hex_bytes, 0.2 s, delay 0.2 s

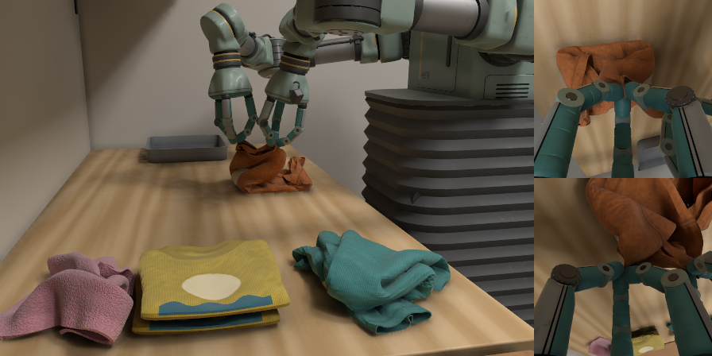R -67 179 1062, 11 99 -11, 74 -16 -66, 0, tips 0 -8 142, 1 6 140, -4 -1 140. L 16 181 1036, -23 97 7, -77 -14 -63, 0, tips 0 9 143, 5 -4 141, -5 -3 141. Base. Camera 289, 0 24 97, 100 0 0

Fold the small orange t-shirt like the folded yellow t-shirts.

81B7E97BA8027D08A3D7980080080080080080080A7F28067F682A7C37EB7F589FD75800800800800800800800800800800800800
